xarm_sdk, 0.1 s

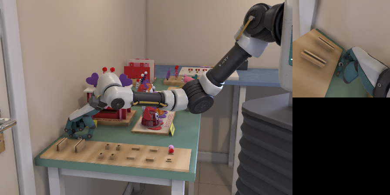R 500 -516 2, 1 -1 -100, 77 -64 2, 5, tips 17 33 106, 18 61 107, 6 45 65, -10 42 57, -22 41 52. Base. Camera 784 486 434, -46 -85 -27, -88 48 0
arm.set_servo_cartesian([499.9, -516.3, 2.1, 179.0, 0.0, 50.2])
arm.set_gripper_position(42)
arm.move_thumb(17.4, 33.1, 106.1)
arm.move_index(18.2, 61.3, 107.5)
arm.move_middle(6.4, 44.5, 64.6)
arm.move_ring(-10.1, 42.2, 57.5)
arm.move_little(-21.8, 41.4, 52.1)
base.move(0.0, 0.0, 0.0)

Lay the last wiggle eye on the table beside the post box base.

arm.set_servo_cartesian([494.9, -514.1, 29.3, 179.3, 0.1, 50.5])
arm.set_gripper_position(0)
arm.move_thumb(18.1, 38.5, 103.5)
arm.move_index(19.1, 55.9, 105.0)
arm.move_middle(6.4, 44.6, 64.4)
arm.move_ring(-10.2, 42.3, 57.5)
arm.move_little(-21.5, 41.8, 51.5)
base.move(0.0, -0.2, 0.0)
